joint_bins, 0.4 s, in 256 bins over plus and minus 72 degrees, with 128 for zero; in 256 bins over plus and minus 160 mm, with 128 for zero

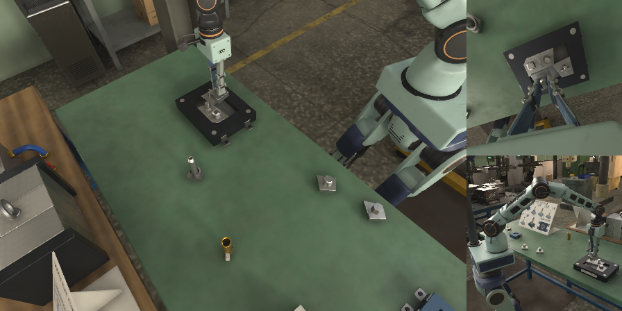R joints 43 47 23 76 -19 61 -29, 554 -283 131, 0 1 -100, 21 -98 -1, 17. Torso joints 405. Base. Camera 721 389 736, -16 -55 -82, -93 35 -6

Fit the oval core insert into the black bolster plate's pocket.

130 134 127 127 126 122 119 16 128 128 128 128
